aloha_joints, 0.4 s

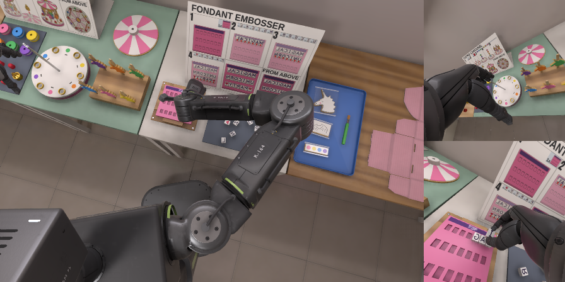R joints 86 54 -115 122 30 -71 125, 494 -204 76, 13 21 -97, 84 -54 0, 7, tips 13 26 104, 13 53 105, 6 38 53, -8 36 48, -18 35 43. L joints 132 54 -114 116 83 -70 62, 511 204 350, 0 0 -100, -100 0 0, 81, tips 13 10 103, 18 -89 104, 3 -90 105, -11 -90 102, -24 -88 86. Torso joints 781. Base. Camera 140 -239 909, 20 -2 -98, -17 -99 -1
[2.302, 0.950, -1.997, 2.022, 1.455, -1.230, 1.081, 1.00, 0.013, 0.010, 0.103, 0.018, -0.089, 0.104, 0.003, -0.090, 0.105, -0.011, -0.090, 0.102, -0.024, -0.088, 0.086, 1.497, 0.942, -2.005, 2.123, 0.517, -1.231, 2.179, 0.09, 0.013, 0.026, 0.104, 0.013, 0.053, 0.105, 0.006, 0.038, 0.053, -0.008, 0.036, 0.048, -0.018, 0.035, 0.043, 0.781, 0.000, 0.000, 0.000]

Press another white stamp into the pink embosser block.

[2.302, 0.951, -1.997, 2.025, 1.454, -1.229, 1.083, 1.00, 0.013, 0.010, 0.103, 0.018, -0.089, 0.104, 0.003, -0.090, 0.105, -0.011, -0.090, 0.102, -0.024, -0.088, 0.086, 1.458, 0.837, -2.015, 2.025, 0.473, -1.122, 2.137, 0.00, 0.014, 0.039, 0.100, 0.014, 0.042, 0.101, 0.006, 0.038, 0.053, -0.008, 0.035, 0.048, -0.018, 0.035, 0.043, 0.781, 0.000, 0.000, 0.000]
